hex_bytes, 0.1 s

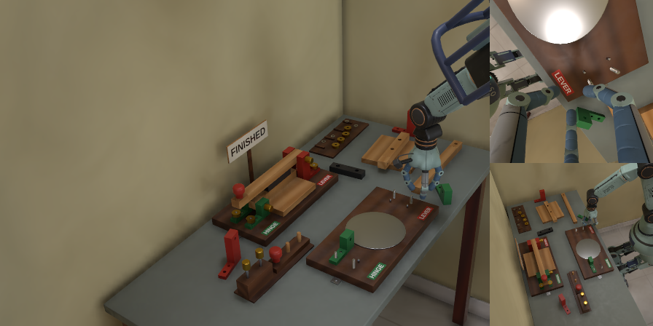R 423 1045 1475, -1 100 0, 15 0 99, 42, tips 0 -29 146, 25 15 146, -26 15 146. Base. Camera 1150, -5 52 85, 100 9 0

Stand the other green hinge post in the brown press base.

7208B98127F47FF797B3E800800800800800800800800800800800800
